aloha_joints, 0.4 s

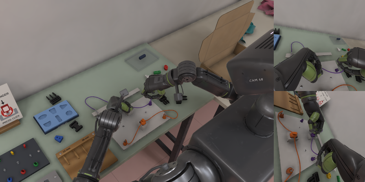R joints 28 31 -37 123 34 -82 8, 440 -100 56, 12 -7 -99, 74 67 4, 0, tips 17 39 107, 19 51 108, 7 45 63, -10 43 56, -22 42 51. L joints 33 35 -52 110 42 -47 80, 464 -4 52, -9 -80 -60, -99 -2 16, 0, tips 18 -40 106, 19 -50 107, 6 -45 63, -10 -43 56, -22 -41 51. Torso joints 393. Base. Camera -49 461 901, 48 -47 -74, -63 -77 8
[0.572, 0.606, -0.906, 1.921, 0.729, -0.817, 1.402, 0.00, 0.018, -0.040, 0.106, 0.019, -0.050, 0.107, 0.006, -0.045, 0.063, -0.010, -0.043, 0.056, -0.022, -0.041, 0.051, 0.496, 0.543, -0.651, 2.142, 0.585, -1.432, 0.138, 0.00, 0.017, 0.039, 0.107, 0.019, 0.051, 0.108, 0.007, 0.045, 0.063, -0.010, 0.043, 0.056, -0.022, 0.042, 0.051, 0.393, 0.000, 0.000, 0.000]

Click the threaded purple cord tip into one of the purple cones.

[0.569, 0.606, -0.907, 1.918, 0.727, -0.816, 1.401, 0.00, 0.019, -0.047, 0.102, 0.020, -0.044, 0.103, 0.006, -0.045, 0.063, -0.010, -0.043, 0.056, -0.021, -0.041, 0.052, 0.490, 0.544, -0.652, 2.136, 0.580, -1.420, 0.134, 0.00, 0.019, 0.048, 0.102, 0.021, 0.043, 0.103, 0.007, 0.044, 0.063, -0.010, 0.043, 0.056, -0.021, 0.042, 0.051, 0.393, 0.000, 0.000, 0.000]
